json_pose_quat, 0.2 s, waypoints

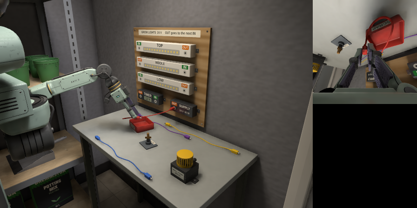R 708 107 909, 33 -38 -86, 76 65 0, 13. Base. Camera 80 -639 1323, 68 64 -35, 68 -73 -2
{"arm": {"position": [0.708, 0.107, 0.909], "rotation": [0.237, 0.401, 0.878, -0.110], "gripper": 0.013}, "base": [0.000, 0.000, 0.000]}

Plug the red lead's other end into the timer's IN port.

{"arm": {"position": [0.747, 0.133, 0.915], "rotation": [0.253, 0.276, 0.924, -0.074], "gripper": 0.000}}
